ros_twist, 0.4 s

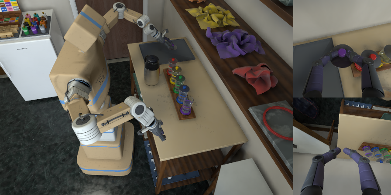R 464 -381 274, 41 14 -90, -33 94 0, 5, tips 0 -11 146, 0 10 147. L 556 453 217, 79 3 -61, 3 -100 -1, 16, tips 0 16 145, 0 -17 146. Base. Camera 383 -909 1205, -1 64 -77, 100 3 2

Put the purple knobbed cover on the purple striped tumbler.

right_twist: {linear: {x: 0.000, y: -0.001, z: 0.000}, angular: {x: 0.00, y: 0.00, z: 0.00}}
right_gripper: {position: 0.005}
right_thumb: {thumb_x: 0.000, thumb_y: 0.000, thumb_z: 0.000}
right_index: {index_x: 0.000, index_y: 0.000, index_z: 0.000}
left_twist: {linear: {x: 0.046, y: -0.237, z: 0.031}, angular: {x: -0.01, y: -0.01, z: -0.35}}
left_gripper: {position: 0.001}
left_thumb: {thumb_x: 0.000, thumb_y: 0.000, thumb_z: 0.000}
left_index: {index_x: 0.000, index_y: 0.000, index_z: 0.000}
cmd_vel: {linear: {x: 0.000, y: 0.000}, angular: {z: 0.000}}
